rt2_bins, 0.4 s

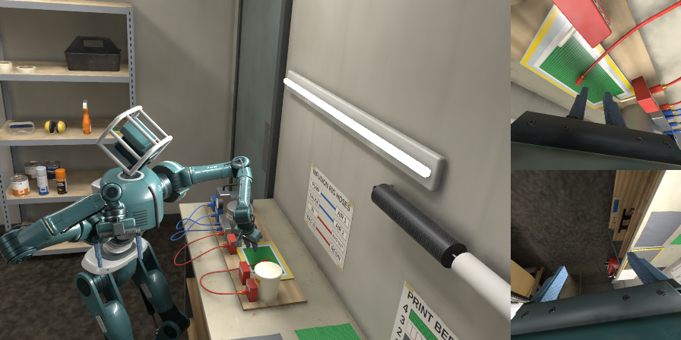R 306 -344 326, 39 -27 -88, 56 83 -1, 110. L 459 251 112, 4 43 -90, -99 12 2, 29. Base. Camera 1167 -1177 1137, -42 82 -39, 88 48 7

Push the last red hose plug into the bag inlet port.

0 128 128 128 128 128 128 0 147 142 105 127 133 81 189 128 128 128
